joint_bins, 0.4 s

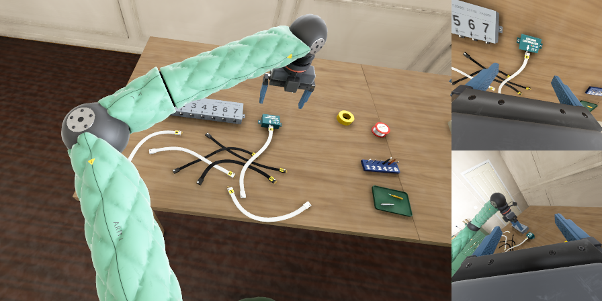R joints 17 75 11 129 -78 35 10, 639 -366 326, 70 71 -7, 67 -69 -26, 110. L joints 97 25 -82 96 -82 101 60, 765 -19 156, 0 0 -100, -20 -98 0, 110. Torso joints 451. Camera 278 239 660, 53 -12 -84, -10 -99 8

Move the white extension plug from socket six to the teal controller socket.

128 128 128 128 128 128 128 255 129 128 129 128 129 129 128 255 128
